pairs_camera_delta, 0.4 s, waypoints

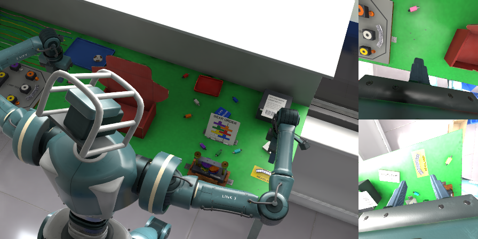R 336 119 1615, -3 59 81, -42 72 -55, 55. L -456 -156 1753, -3 59 81, 94 30 -18, 0. Base. Camera 1511, 3 -59 -81

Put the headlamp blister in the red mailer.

R: position x=-4 y=+81 z=+102 rotation rx=+0.1 ry=+0.0 rz=+0.0 | L: position x=+1 y=+0 z=+0 | base forward=+0 left=+0 turn_left=+0.0
